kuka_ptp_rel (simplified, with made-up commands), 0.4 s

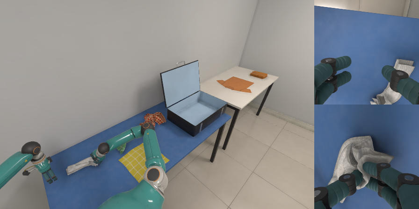R joints 114 61 -87 112 -119 58 61, 594 -72 61, 52 23 -83, -74 -37 -56, 0, tips 0 -11 145, 12 3 146, -12 4 146. L joints 136 67 -89 94 -68 91 58, 532 173 204, 1 -1 -100, 100 6 1, 40, tips 0 29 146, 12 -28 146, -12 -28 146. Torso joints 366. Base. Camera -232 22 1011, 63 -53 -56, -65 -76 -1

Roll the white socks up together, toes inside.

R: PTP_REL {A1 -11.84, A2 2.87, A3 3.93, A4 8.33, A5 -36.33, A6 -3.46, A7 18.97}
L: PTP_REL {A1 0.08, A2 0.06, A3 0.03, A4 -0.01, A5 0.03, A6 0.06, A7 -0.03}
